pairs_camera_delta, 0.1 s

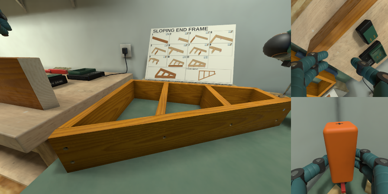R 670 -152 406, 94 9 34, 28 41 -87, 35, tips 0 -24 143, 12 28 147, -12 28 147. L -353 -171 232, -1 71 71, -49 -62 61, 44, tips 0 31 145, 12 -30 147, -12 -30 147. Base. Head 0 25. Camera 233, 0 -91 -42

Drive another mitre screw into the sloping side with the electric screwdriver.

R: position x=+0 y=-6 z=-3 rotation rx=-0.1 ry=+0.0 rz=+0.2 grip=-15 thumb thumb_x=+0 thumb_y=+33 thumb_z=-17 index index_x=+0 index_y=-30 index_z=-12 middle middle_x=+0 middle_y=-30 middle_z=-11 | L: position x=+0 y=-1 z=+0 grip=-1 thumb thumb_x=+0 thumb_y=+0 thumb_z=+0 index index_x=+0 index_y=+0 index_z=+0 middle middle_x=+0 middle_y=+0 middle_z=+0 | base forward=+0 left=+0 turn_left=+0.0
